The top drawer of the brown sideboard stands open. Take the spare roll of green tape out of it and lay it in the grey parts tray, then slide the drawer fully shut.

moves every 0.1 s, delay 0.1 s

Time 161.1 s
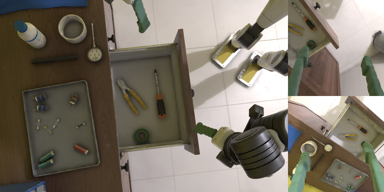C583 R488659321500600500578500438124e509555387 L553690238500600500578500438124e631655268

hold
R501502501496499501500 L501500499
R503506503491497502500 L502500498499500501500
R505509505486495503500 L503500497498500503500
R506511505484495504500 L505500496498500504500
R507511504483495504500 L508500494497500505500
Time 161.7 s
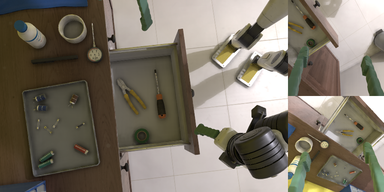C583 R490663323496598482582493443124e507562405 L554690237496600498578502438124e634659268

R507512504483495505460 L510500491496500506500
R507513504484495505500 L512500489496500507500
R508513503484496505500 L513500488495500508500
R508514503484496505500 L513501488495500507500
R507514503486497505500 L512500489495500507500
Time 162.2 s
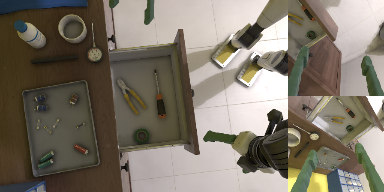C583 R494670325490587453588485454084e508587434 L561690231482598489578507437124e644670267

R508517500487498505500 L512500489496500507500
R511523492486497506500 L515500487496500508500
R512528487486497505500e518560523 L516500486495500508500
R509523486489497504500 L512500489496500506500
R505514485493496503500 L508500492497500503500
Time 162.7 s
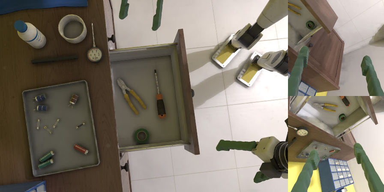C583 R499682321486572432591483463084e516616447 L568690225469593481576513436124e655679268

R502511485495496502500e495492494 L506500493498500503500
R502511485495497502500e497503496 L507500493498500503500
R502511486495497502500e502524497 L508501494498499503500
R502508483496496502500e504540495 L506500495498500503500
R501508482498495502500 L506500495498500502500
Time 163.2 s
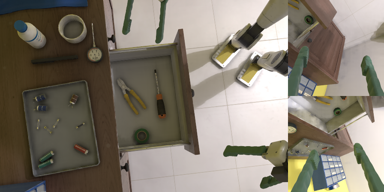C583 R500687312488566426594484471084e515623444 L572690222463590478575515436124e660683268

R501508480498495503500 L506500494499500502500
R501508480498496503500 L507500493499500503500
R502509478499496503500 L508500494498500503500
R501509473501495503500 L509500494498500502500
R501510468502494503500 L509500492498500502500
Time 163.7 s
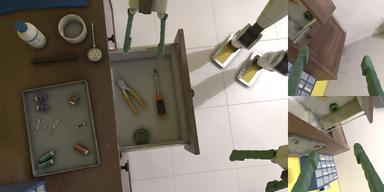C583 R501692300492564423597489480084e515642434 L576690218459588475575516436124e664686270

R500510463503493503500 L509500491499500502500
R501511459504492503500 L510501491
R501511456506492504500 L509500492
R500512453507492504500 L508500493
R500511450508492503500 L507500494
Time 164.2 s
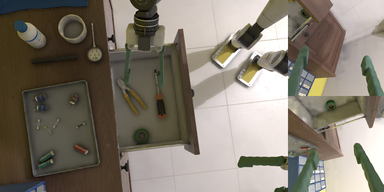C583 R501698277499570428600496495084e512655405 L581690214458587474574517435124e666687271

R500511450510492503500 L506500496
R500509453510492503500 L503500497
R501508460508493502500
R500507468507494502500 L501500500
R499505478505496501500
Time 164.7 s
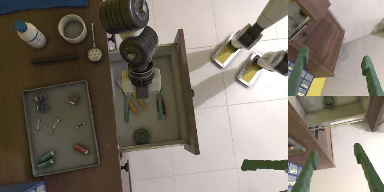C583 R502703253506580440600500510084e511652370 L582690212458587474574517435124e666687271

R500502486503498501500
R500501494
R500500498
hold
hold
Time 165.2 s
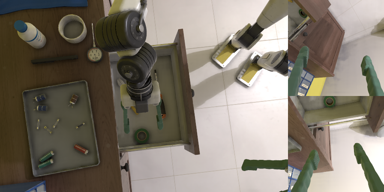C583 R502704249506582443599500512084e511650364 L582690213458587474574517435124e667687271

R500501500 L500501500
R500505501501500500500 L500504500
R500510501e500509499 L500509500e501509501
R500514500500500499500e499517499 L500514501e500516500
R501519501e499522499 L500518501e500521499
R500519500500500500500e499523499 L500519500e500521499
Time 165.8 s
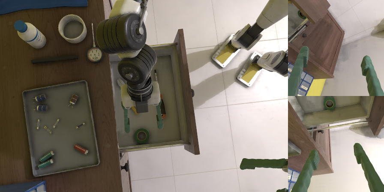C583 R502709250507582443599499512084e511656364 L583695213458587474574517435124e667693272

R500524500e500525499 L501524500e501523500
R500525499e500526500 L500526499e502523501
R500522499e499524500 L500523499e501522500
R500519500e499522500 L500519500e500521499
R499519500e499521500 L500519500e500520499
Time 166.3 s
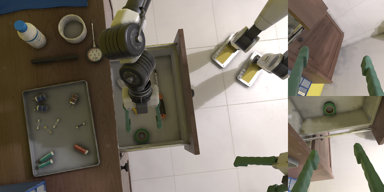C583 R502721250507582444599499512084e511667364 L583707213458587474574517435124e667703272

R500520500e499521500 L500520500e500520499
R500519500e499521500 L500519500e500520499
R500520500e499522500 L499520500e500520499
R500520500e499521500 L499519500e500520499
R500519500e499521500 L500519500e500520499
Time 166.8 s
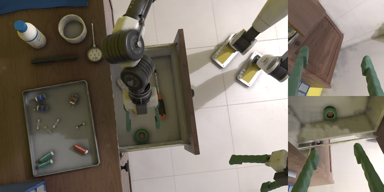C583 R502733250507582444599499512084e510681364 L582719213458587474575517436124e667717271

R499519500e499521500 L500520500e500520499
R500520500e499521500 L500520500e500521499
R500521500e499522500 L500521500e500521499
R500520500e499522500 L500520500e500521499
R500520500e499522500 L500520499e500521499
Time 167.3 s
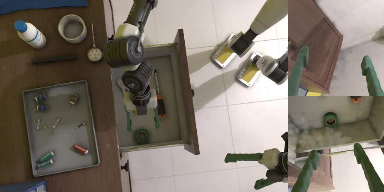C583 R502743250507582444599499512084e510690364 L583729213458587474574517435124e668726271

R499520499e498522500 L500520499e500521499
R499521499e498522500 L500521500e500522499
R500520500e498523500 L500520500e500522498
R500521500e498524500 L500521500e500522498
R500521500e498523500 L500521500e500522498
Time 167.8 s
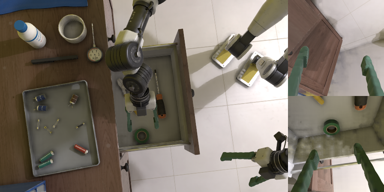C583 R502755250507582444599499512084e509705363 L582741213458587474574517435124e668740270

R500520500e497523500 L500520500e499522498
R500519500e497523500 L500520500e499523497
R500520500e497524500 L500520500e499523497
R500518499e497523499 L500517499e498522496
R500513499e496521498 L499513500e496521495
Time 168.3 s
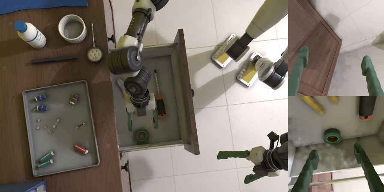C583 R502766250507582444599499511084e507718363 L583752213458587474575517435124e667752268

R499508499e496516499 L499509500e497516495
R500503500499500500500e498508500 Le498509497
hold
hold
R500502500 L500501500500500500500
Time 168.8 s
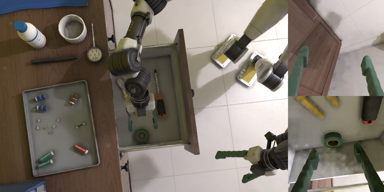C583 R501768249507582443599500511084e506722363 L582754212458587474574517435124e666756267

hold
L500501500
R500504498501502500500
R499510494501506501500e499498498
R499517488500509501500e501500497 L500501500
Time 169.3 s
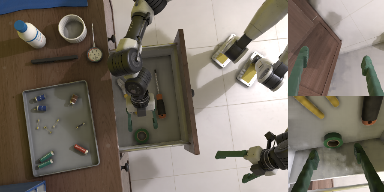C583 R501769249506582443599500510084e506722362 L582755212458587474574517435124e666756267

R498522485500510500500
R498523484500508500500
R498521486500506500500
R499516489
R499512492499502501500
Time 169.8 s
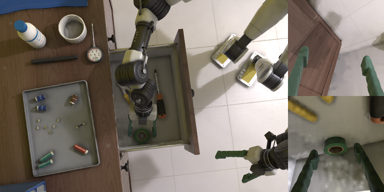C583 R500781241498583444600500495084e510725357 L582755212458587474574517435124e666756267

R500507495
hold
hold
hold
R500501500500500500460
R500501500500500500460
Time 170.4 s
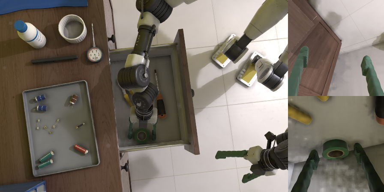C583 R500783239496582443600501494084e511726357 L582755212458587474574517435124e666756267

R500500500500500500460
R500500500500500500460
R500500500500500500467
hold
hold
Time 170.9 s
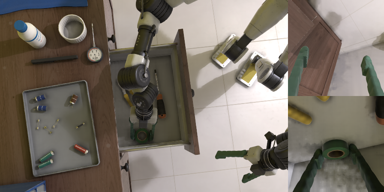C583 R500783239496582443600501494060e511726357 L582755212458587474574517435124e666756267

hold
hold
hold
R500491505
R501481510499502501500
R501466512497505502500
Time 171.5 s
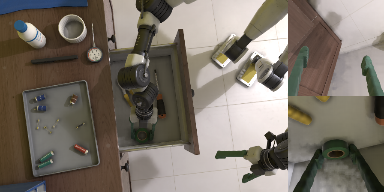C583 R500781241495582443600501493060e510726359 L582755212458587474574517435124e666756267

R500455511495508503500
R499448507493510504500
R498445503491512504500
R496444499489514504500
R495446496489514504500e495491494
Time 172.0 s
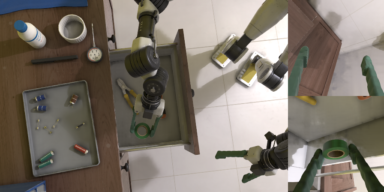C583 R500755245479573435597505475060e507724364 L582755212458587474574517435124e666756267

R493448494489514504500e496491489
R491449491488515504500e498492484
R488451489488515503500
R483453487489515503500
R475456484491516502500
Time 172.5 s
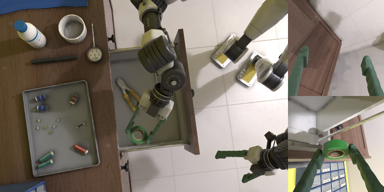C583 R495727241456556430586503449060e506719355 L582755213458587474574517435124e666756267

R468460482493517500500
R461468483496518498500
R455477485499518496500
R453486488502518494500e510481463
R454492493503517492500e513486466
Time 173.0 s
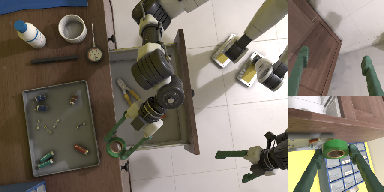C583 R474709232437553443565495424060e509708334 L582755212458587474575517435124e666756267

R457498498504516491500e511486472
R458502503505515491500e506478479
R461504506506515491500
R462505508506515491500
R463507510506515490500
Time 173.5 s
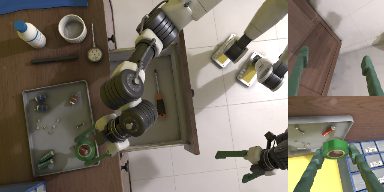C583 R452709232435569468539494408060e511694322 L582755212458587474575517435124e666756267

R464509511506515490500
R468513511505514492500
R472516510505512494500e504474490
R480518508503508496500e504491494
R489516505501504499500
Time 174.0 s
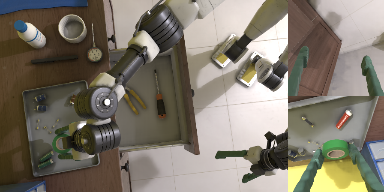C583 R435715237443582492514500401060e513676315 L582755213458587474574517435124e666756267

R495510503
hold
hold
hold
R499506499
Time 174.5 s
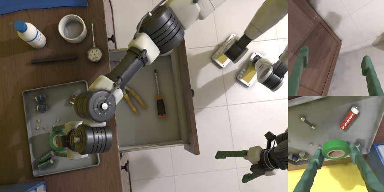C583 R433719238442581493512500401060e513678316 L582755212458587474574517435124e666756267

R499511499
R499513499
R499512500
R500510500
R500508500
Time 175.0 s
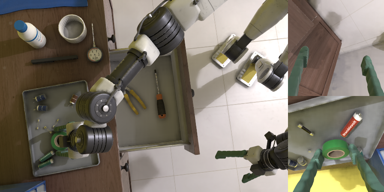C583 R432725238442582493512500401060e513681316 L582755213458587474574517435124e666756267

R500505500
R500503500501500500512
R500502500
hold
hold
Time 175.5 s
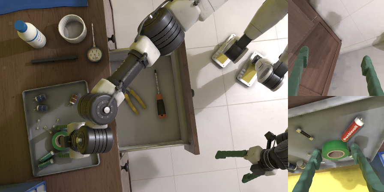C583 R432727238442582494512501401072e513681316 L582755212458587474574517435124e666756267

hold
hold
R500497500 L500498500
R500490500499500500500e502498502 L500491500e500492502
R500482500e506492503 L500483500499500501500e501482503
R501475500e508483501 L500476500e501476503
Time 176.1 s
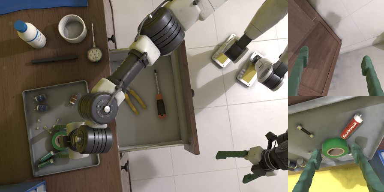C583 R432722238443582493512500401072e514679316 L582751212457586474574517435124e666753267

R501473501e509479499 L501474500e499475501
R500475500e509477499 L500475500e498475501
R500479500e509475498 L500478500e499476502
R500480500e509474497 L500480500e500477503
R500480500e509473497 L500481500e501478502
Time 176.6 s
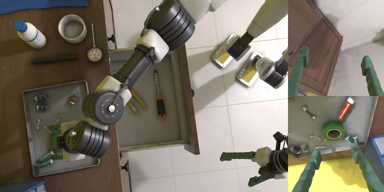C583 R432709238443582493512500401072e519665316 L582737212457586473574517435124e666739268

R500480499e510472496 L500480500e500478502
R500481499e511470494 L500481500e500478502
R500483499e512466493 L500482500e501479503
R500487500500500500500e515459490 L501487500e502480504
R500494501e512470492 L501493500501500499500e502487503
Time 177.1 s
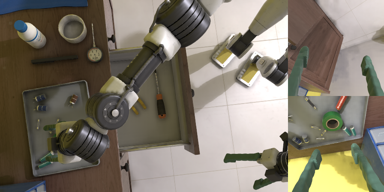C583 R432700238443582493512500401072e523652313 L582728212457586473574517435124e666730269

L500499501e500495501
Re501501498 L499501501500500500500
L499500500
hold
hold
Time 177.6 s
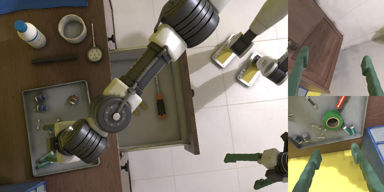C583 R432699238443582494512500401072e526645311 L582728213457587474574517435124e667727270

R502499500e498513501
R506501500
R509502502
R513501503500500501460
R519502503500499501460e501537509
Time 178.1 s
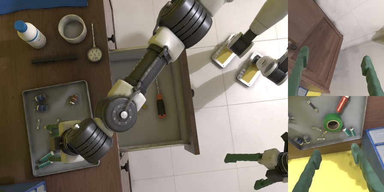C583 R436699239442581493512500401072e525659315 L582728213457587474574517435124e667727270

R525504502499499501460e502537510
R531506502499499501460e501538515
R535507504499498501460
R541509504498498501460
R546509504497498502468
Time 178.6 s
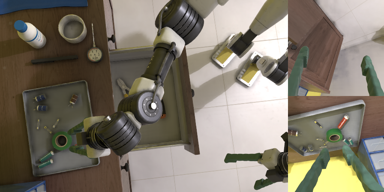C583 R454702240441580488515497401017e525680324 L582727213457587474574517435124e667727270

R551511504497497502500
R552512505498496502500
R551513505498496501500
R551513505497497501500
R551512506497497501500
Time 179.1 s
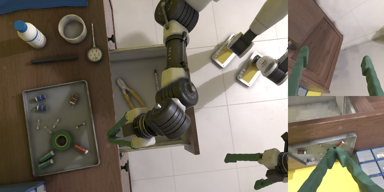C583 R482708243439576479523491403000e525695336 L582727213457587474574517435124e667727270

R551512506497496501500
R550512506497496501500
R551512507497496501500
R551512508497496501500
R551512509497495500500
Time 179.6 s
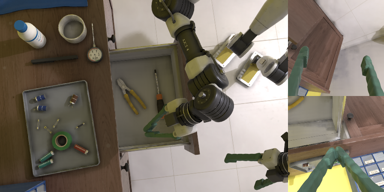C583 R510715247438572469531486406000e523698344 L582727213457587474574517435124e667727270

R550512509496495500500
R550513510496495499500
R549514511497495499500
R549516512497495499500e497495497
R547519513497496500500
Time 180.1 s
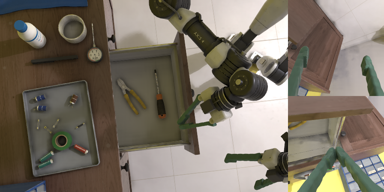C583 R537722253442570458539479410000e521696345 L582727213457587474574517435124e667727270

R543523515498497500500
R537531515498497500500
R528539514
R515541511500500501500
R503538507500501501500
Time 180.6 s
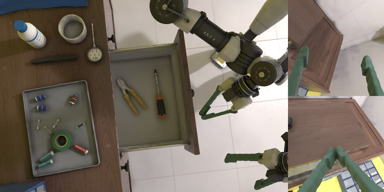C583 R554740260442567454543477413000e521695342 L582727213457587474574517435124e667727270

R496530503
R494521502
R496512501
R498505500
hold
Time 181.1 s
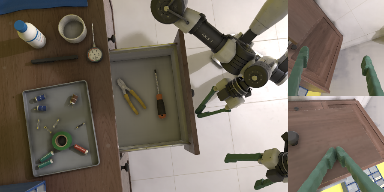C583 R552750261441567454543477412000e521696344 L582727213457587474574517435124e667727270

hold
hold
R495500500
R489500499
R485500498
R482500498
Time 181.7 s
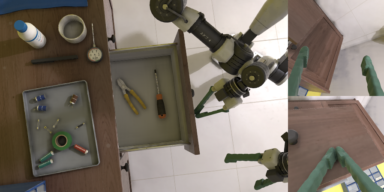C583 R550750261442567454543477412000e520697347 L582727213457587474574517435124e666727270

R473500497500501501500
R464500496
R458500495
R454500495
R452500495
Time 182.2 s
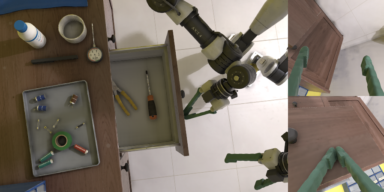C583 R538750259442567454543477412000e518699355 L582727213457587474574517435124e666727270

R451500494500501502500
R450500494
R450499494
R451499495499501501500
R451499495
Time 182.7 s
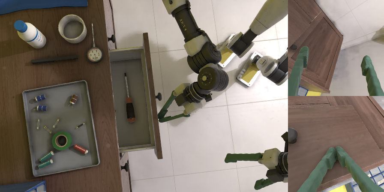C583 R513750256441567454543478412000e522709370 L583727213457587474574517435124e666727270

R451499495
R452499495
R456499496
R460499497
R467499498
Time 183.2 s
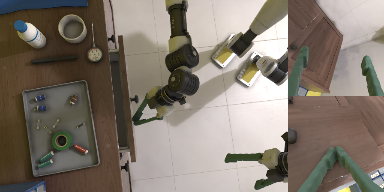C583 R491750254441566454543477413000e529715372 L583727213457587474574517435124e667727270

R472499499
R478499499
R482499500e494494498
R484499500e493494498
R484499500500501501500e496496498
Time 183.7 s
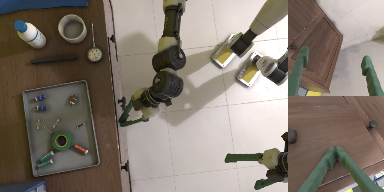C583 R481750253441566454543478413000e528714371 L583727213457587474574517435124e667727270

R484499500e498498497
R486499500
R490499501
hold
hold
